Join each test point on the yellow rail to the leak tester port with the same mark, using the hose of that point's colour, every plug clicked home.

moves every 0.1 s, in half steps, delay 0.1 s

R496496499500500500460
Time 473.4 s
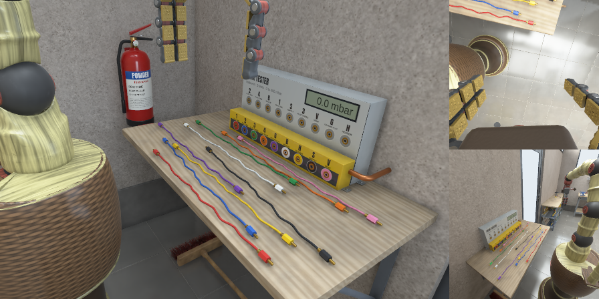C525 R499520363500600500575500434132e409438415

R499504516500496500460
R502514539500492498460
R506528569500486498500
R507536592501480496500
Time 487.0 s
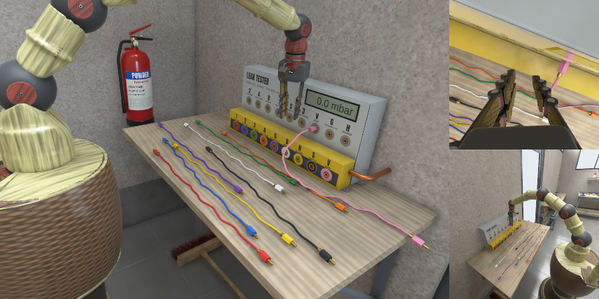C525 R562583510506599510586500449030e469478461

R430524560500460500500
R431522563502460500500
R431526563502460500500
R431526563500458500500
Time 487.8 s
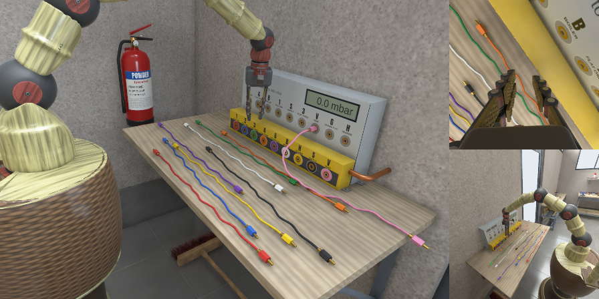C525 R534595536500599511600499505030e459477473

R433524563502460500500
R433526563500460500500
R434524561500460500500
R434524561502460500500
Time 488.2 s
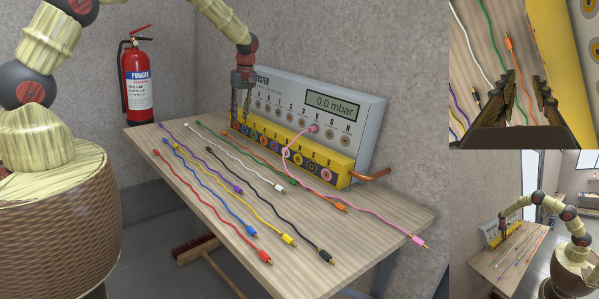C525 R521601550496599510594500534030e455480481

R439522554502462500500
R449518544502470500500
R467510528500480500500
R485502511
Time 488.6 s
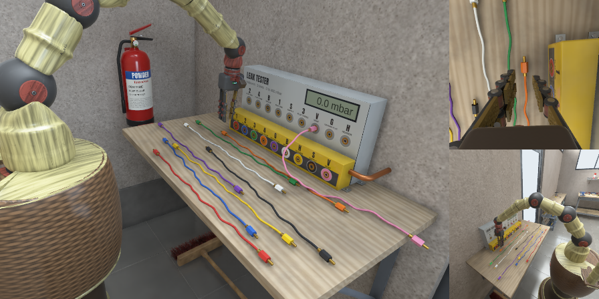C525 R509606561494599510583500555030e451483488

hold
hold
hold
hold
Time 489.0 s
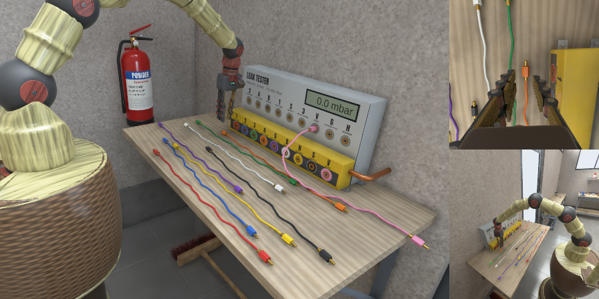C525 R508606562494599509582500557030e451483489

hold
R499494496
hold
hold
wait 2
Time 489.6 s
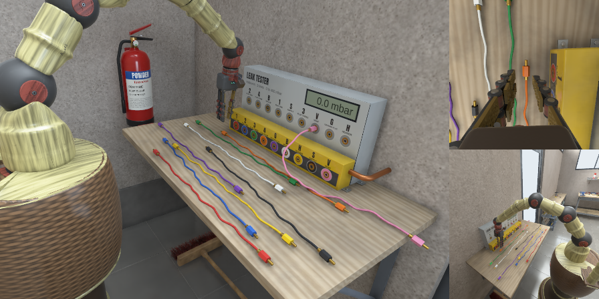C525 R508606561494599509582500557030e451483489

R506522493502502500500
R510548490502504500500
R511574488500504502500
R510576492500504500500
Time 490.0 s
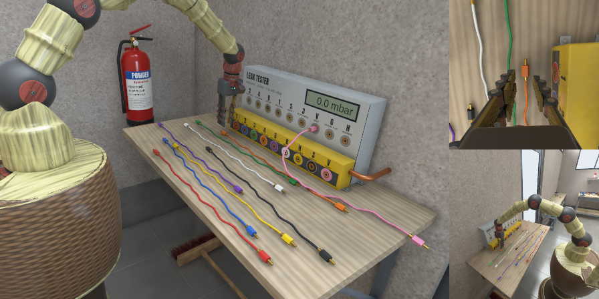C525 R510612561493599510583500556030e452486489

R506560493
R501534496
R498510498
hold
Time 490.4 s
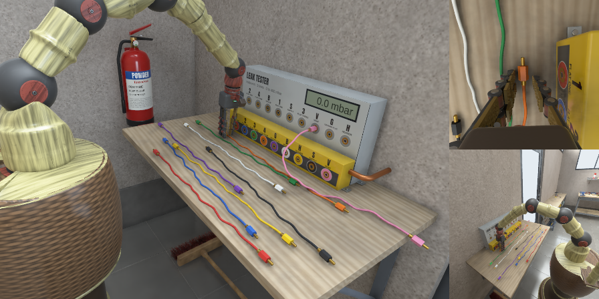C525 R511624560493599510584500555030e456493492

hold
R500498498500500500470
hold
hold
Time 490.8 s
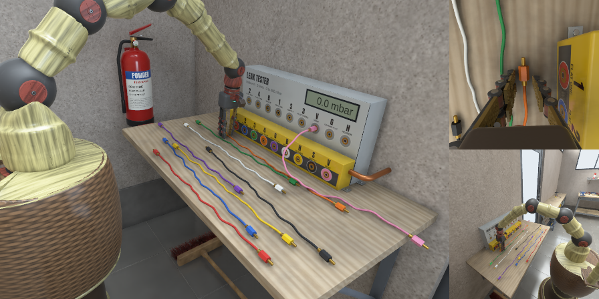C525 R511624560494599509584500555030e456493492

hold
R500498498502500500500
hold
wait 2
R500498498
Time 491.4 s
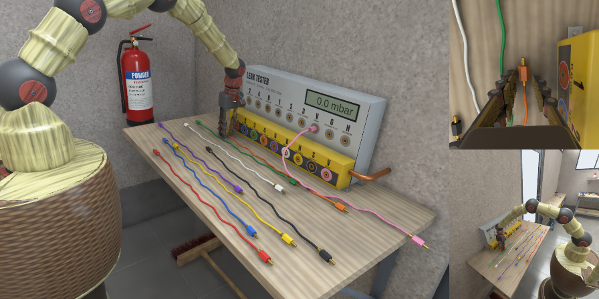C525 R511624560493599510584501555029e456493492

hold
hold
hold
hold
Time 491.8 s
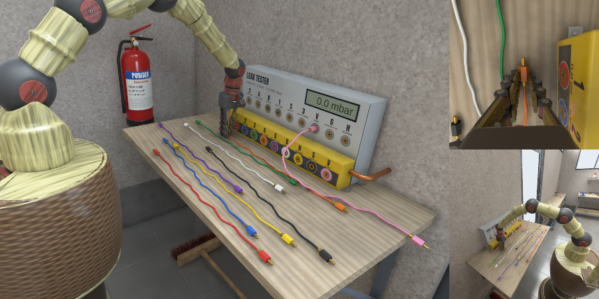C525 R511624560493599510584500555017e456493492

hold
hold
hold
R498470498500504500500
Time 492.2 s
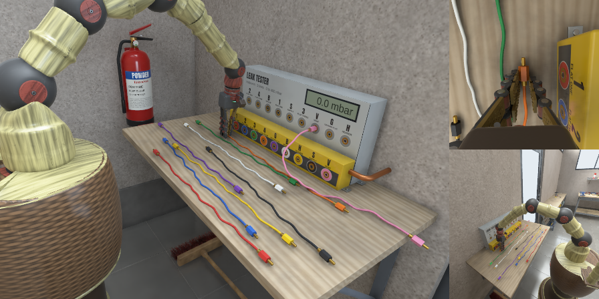C525 R511624560493599510584500555016e456493492

R500444498500512500500
R501430494500524500500
R501440486500534500500
R509452477500538500500
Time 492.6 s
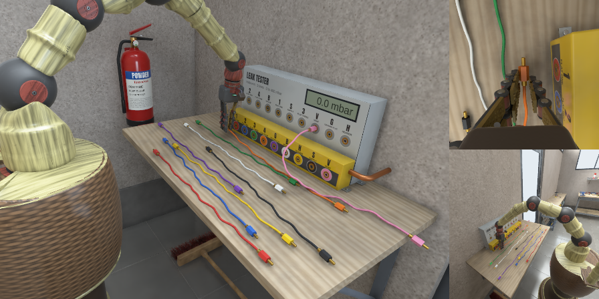C525 R511616560494599511588500547016e454488490

R515460468500540500500
R521470460500540502500
R522476456500540500500
R523482452498538500500
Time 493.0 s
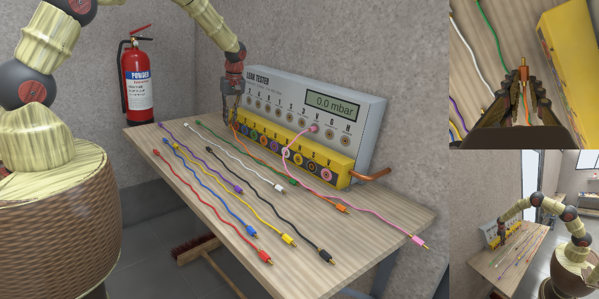C525 R513608554497599512598500521016e452481484

R523488450498538500500
R523492450500540500500
R524496448500540500500
R524496448498540500500
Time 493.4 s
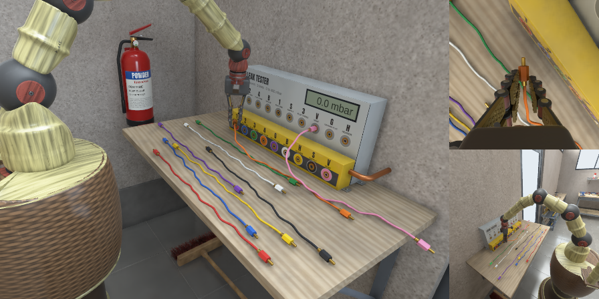C525 R519605544501599512600500492016e453477479

R526498448498540500500
R523500450500540500500
R523500450500538500500
R525498450500538500500
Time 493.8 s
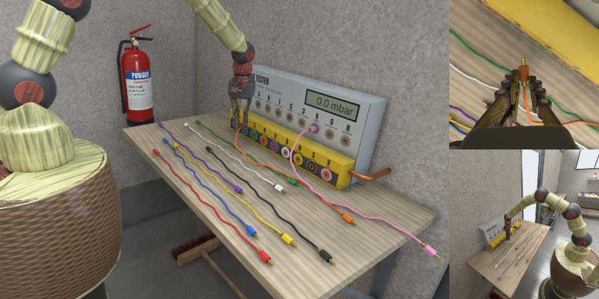C525 R524606534504599511593500464016e454475474

R523502452498540500500
R523508460498540500500
R523514470498540498500
R523524487500540498500
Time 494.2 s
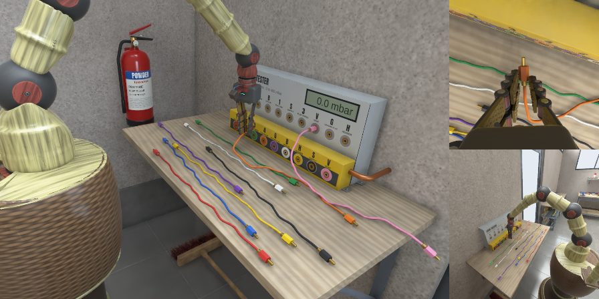C525 R529607525507599509580500440016e456475470

R522534501500538498500
R521538509500530500500
R518536512500520500500
R509520508500510498500
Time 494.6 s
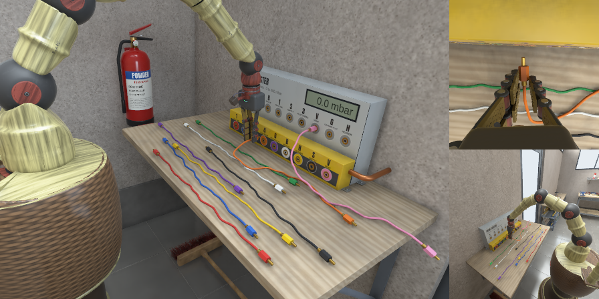C525 R534614524509599507561500421016e460480472

R502504502500504498500
R497494497
hold
hold
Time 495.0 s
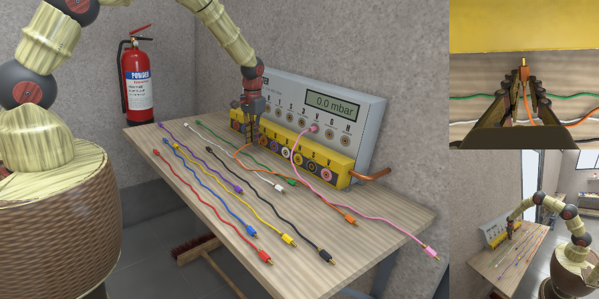C525 R536617525510599507557500418016e461482474

hold
R498498502
hold
Re512506511
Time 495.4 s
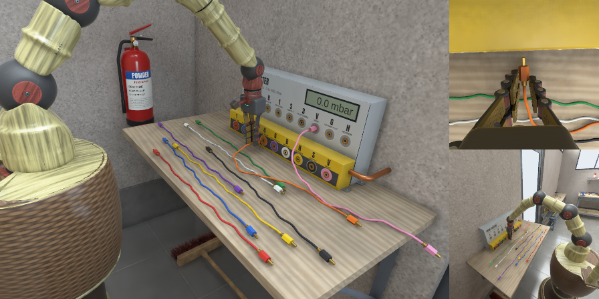C525 R536617525510599507557500418016e461483474

R498496500
hold
hold
hold
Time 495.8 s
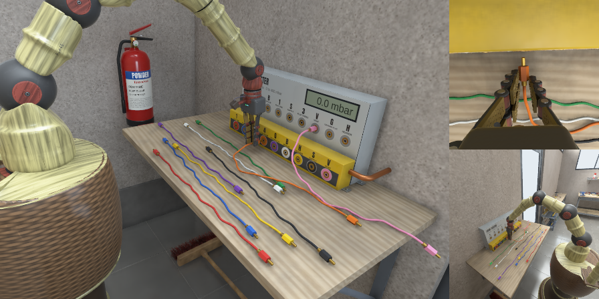C525 R536617525510599507557500418016e462482474

R503496503
R507496508
R512496509
R512496509500500500500
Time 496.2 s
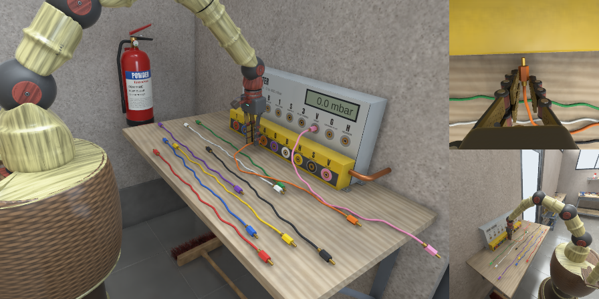C525 R537617526510599507557500418016e462483474

R512496509
R512494509
R510492508502500498500
R509494506
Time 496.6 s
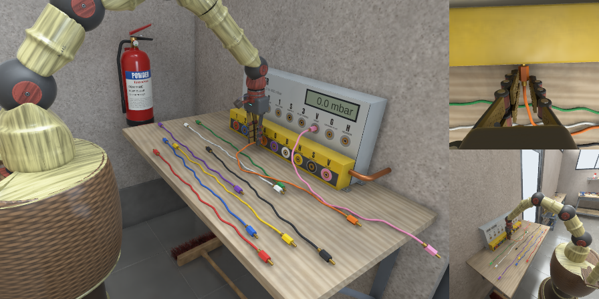C525 R539617528509599506557500418016e464485476

hold
hold
R514492511503500495500
R523490515504498493500
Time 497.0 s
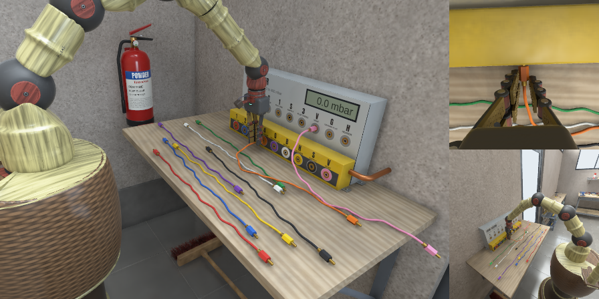C525 R539617528509599506557500418016e464486476

R527488518504498493500
R530486521506498491500
R537484526508500490500
R543480530
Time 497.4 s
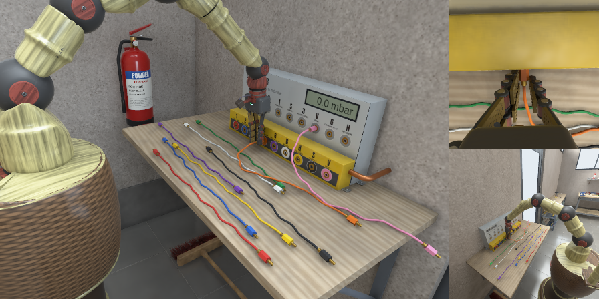C525 R540617529509599506558500419016e465488477

R543480528509500488500
R536480524509500488500
R525484518506500489500
R512488509506502493500
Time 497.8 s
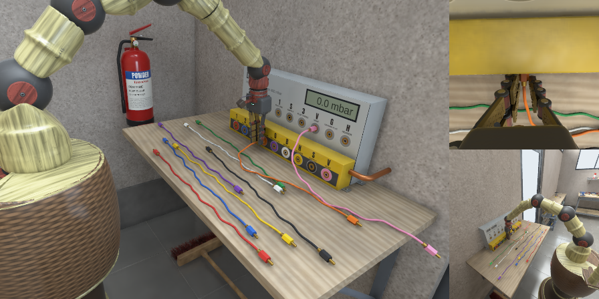C525 R541617529509599506558500419016e466489477

R503492503503502495500
R495494497502502498500
R495494497
R495494497
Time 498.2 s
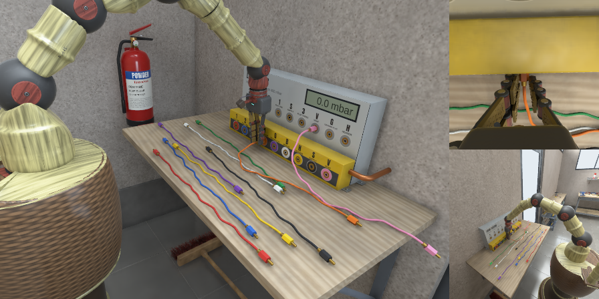C525 R541618529509599506558500418016e465487477

hold
R495494497
R495494497500502500511
hold
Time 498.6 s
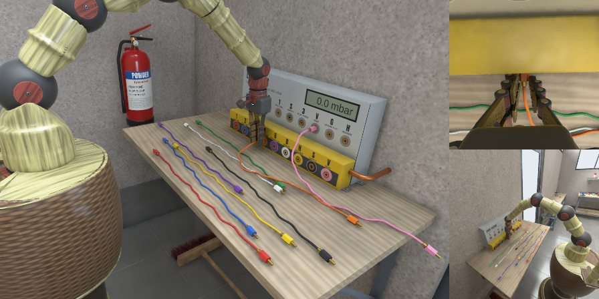C525 R541618529509599507558500418016e465486476

hold
hold
R495494497500500498500
hold
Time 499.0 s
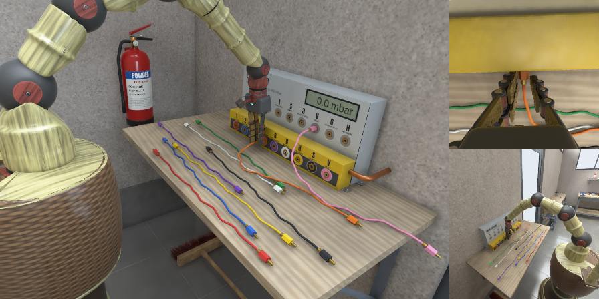C525 R540617529509599507557500418026e464486476

R498494500
R495474497
R489448494500496500503
R477432493500484500500
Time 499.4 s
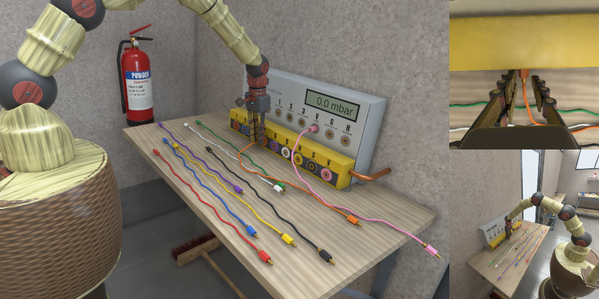C525 R540614529510599507558500418027e463485475

R466436499500472500500
R457458521500464500500
R450482542500460502500
R445498556500460502500
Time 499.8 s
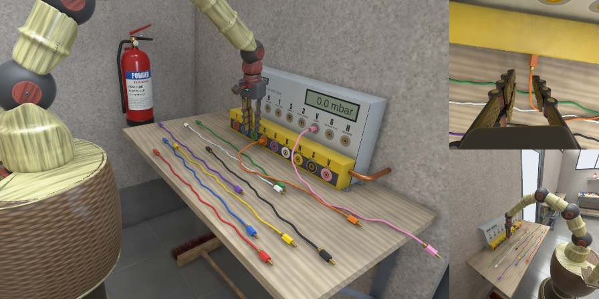C525 R533604530508599509573500432030e457476473

R446500560500462500500
R445498558500462500500
R445496558500462500500
R445496558502460500500
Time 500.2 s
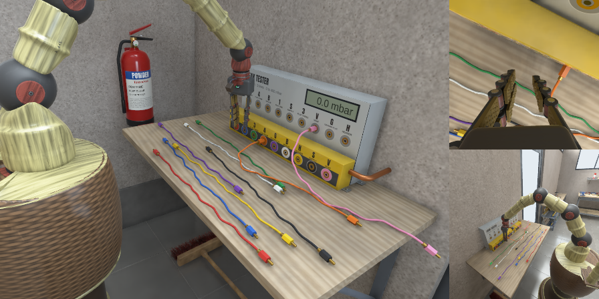C525 R522604543505599510589500455030e453476478

R447498558502460500500
R447500558500462500500
R447500558500462500500
R447498558502462500500
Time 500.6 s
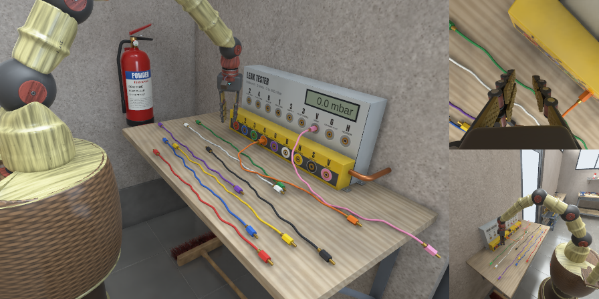C525 R511605555503599511598499481030e449477484

R447498556502460502500
R447498556502460502500
R447498558502462500500
R447498558502462500500
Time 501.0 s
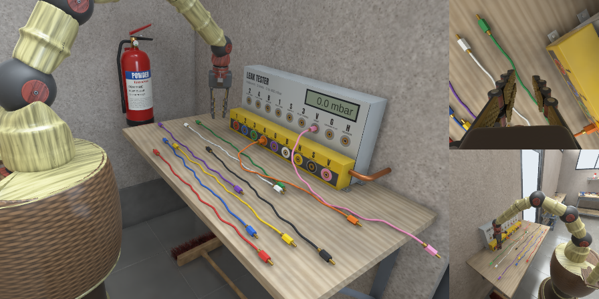C525 R500605568499599511600500509030e445479490

R447498558500462500500
R448498558500462500500
R447498556502462500500
R449498556502460500500
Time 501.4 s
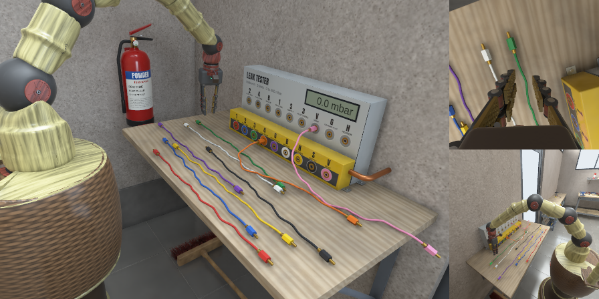C525 R489605580496599510593500536030e441483497

R449498555502462500500
R457498546502468500500
R469496532502476502500
R482496517
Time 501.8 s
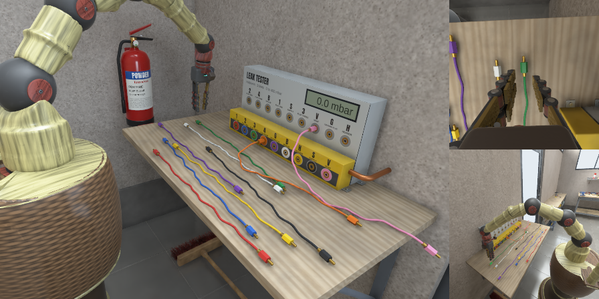C525 R479606591494599509581500558030e437487503

hold
hold
hold
hold
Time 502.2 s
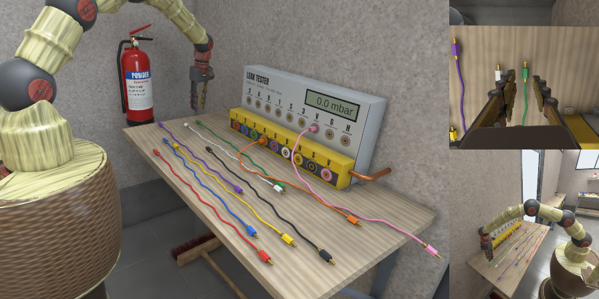C525 R477606593492599509579500561030e436488505

hold
R501496494
hold
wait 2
R506522491500502500500
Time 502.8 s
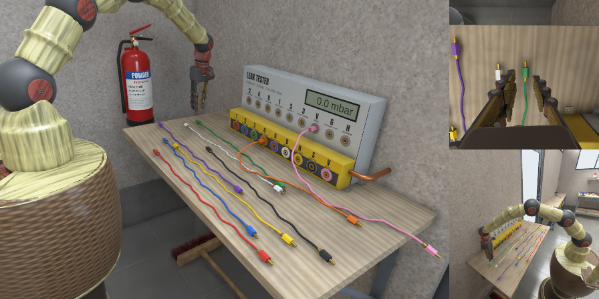C525 R478606592492599510580500561030e436488505

R511548486500506498500
R512574484500508500500
R508574490500508500500
R504560493
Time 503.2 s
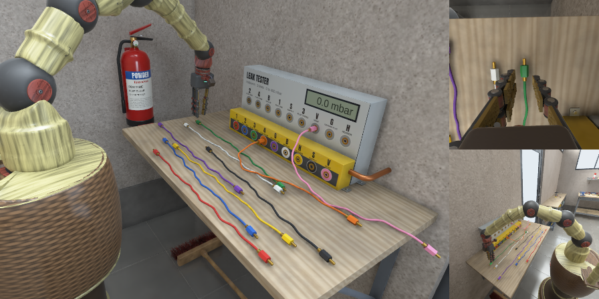C525 R479615591493599510582500558030e438492506

R501534496
R499510496
hold
hold
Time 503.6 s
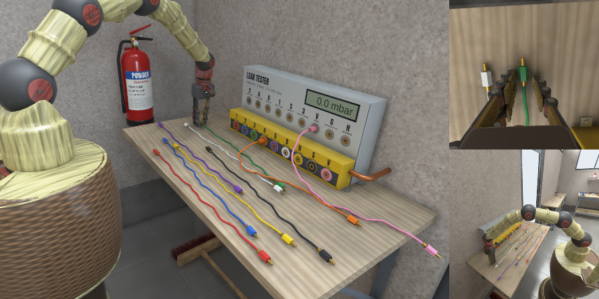C525 R480624590493599509583500556030e440497508

R500498498500500500470
hold
hold
hold
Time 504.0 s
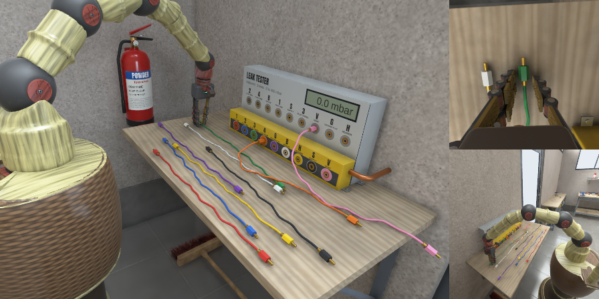C525 R480624590493599509583501556030e440497508

hold
hold
hold
hold
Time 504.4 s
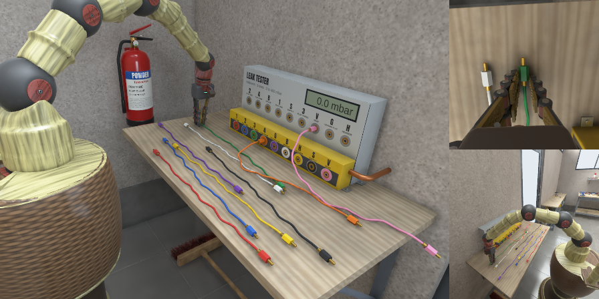C525 R480624590493599509583501556018e440497508

hold
hold
hold
hold
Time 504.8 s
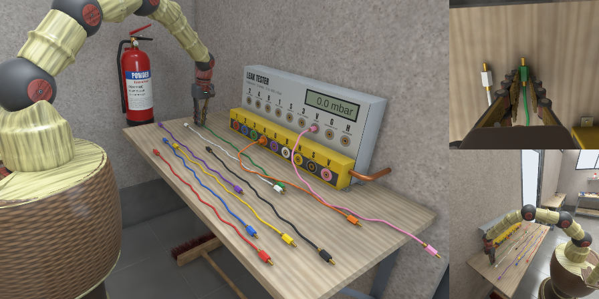C525 R480624590493599509583500556016e440497508

hold
hold
R500468498502504500500
R501440496502510500500
